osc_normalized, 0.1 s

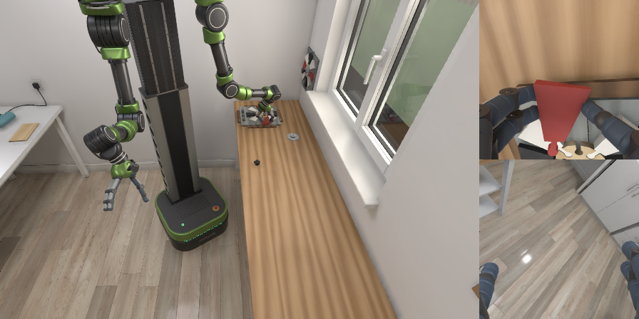R 548 -396 355, 66 -25 -71, 26 -80 53, 126, tips 0 -75 146, 12 74 147, -12 74 147. L 67 613 64, 2 21 -98, -67 -72 -17, 43, tips 0 32 145, 12 -30 147, -12 -26 146. Base. Camera 1241 -393 1092, -61 41 -67, 55 84 1

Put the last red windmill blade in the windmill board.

[-0.001, 0.002, 0.001, 0.000, 0.000, 0.000, -1.00, 0.000, 0.000, 0.000, 0.000, 0.000, 0.000, 0.000, 0.000, 0.000, -0.051, 0.018, -0.026, -0.044, -0.002, 0.063, 0.55, 0.000, 0.000, 0.000, 0.000, 0.000, 0.000, 0.000, 0.000, 0.000, 0.000, 0.000, 0.000]
